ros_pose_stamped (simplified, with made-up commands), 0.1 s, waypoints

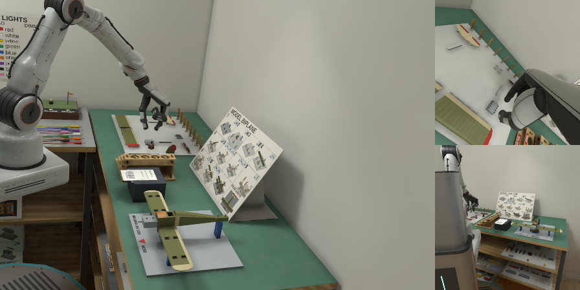R 667 26 92, -16 -9 -98, 90 -43 -11, 13, tips 22 42 176, 22 90 177, 9 62 104, -14 57 92, -30 56 84. Base. Camera -599 -1291 793, 74 56 -38, 64 -75 16
pose: {position: {x: 0.6665, y: 0.0260, z: 0.0923}, orientation: {x: -0.839, y: -0.536, z: 0.093, w: 0.004}}
gripper: {position: 0.0128}
thumb: {thumb_x: 0.0219, thumb_y: 0.0420, thumb_z: 0.1756}
index: {index_x: 0.0224, index_y: 0.0902, index_z: 0.1772}
middle: {middle_x: 0.0091, middle_y: 0.0620, middle_z: 0.1036}
ring: {ring_x: -0.0139, ring_y: 0.0569, ring_z: 0.0924}
little: {little_x: -0.0300, little_y: 0.0556, little_z: 0.0836}
base: {forward: 0.0000, left: 0.0000, turn_left: 0.000}

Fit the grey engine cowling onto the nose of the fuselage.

pose: {position: {x: 0.6641, y: 0.0226, z: 0.0913}, orientation: {x: -0.788, y: -0.588, z: 0.181, w: 0.025}}
gripper: {position: 0.0099}
thumb: {thumb_x: 0.0218, thumb_y: 0.0437, thumb_z: 0.1762}
index: {index_x: 0.0220, index_y: 0.0866, index_z: 0.1772}
middle: {middle_x: 0.0083, middle_y: 0.0620, middle_z: 0.1052}
ring: {ring_x: -0.0139, ring_y: 0.0571, ring_z: 0.0946}
little: {little_x: -0.0301, little_y: 0.0556, little_z: 0.0854}
base: {forward: 0.0004, left: 0.0001, turn_left: 0.001}
